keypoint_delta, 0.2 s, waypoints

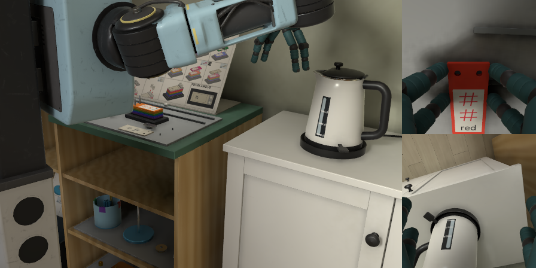R 197 202 1074, 0 100 0, -65 0 76, 112, tips 19 -66 131, 19 66 131, -19 66 131, -19 -66 131. L -305 438 1418, -5 100 -8, -84 0 54, 39, tips 19 27 131, 19 -28 131, -19 -28 131, -19 27 131. Base. Camera 463, 1 35 94, 100 -2 0

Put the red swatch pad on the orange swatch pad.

R500500500500500500500500500 L500500500515500491486500510t500487496i500521493m500521493r500479493 B500500500
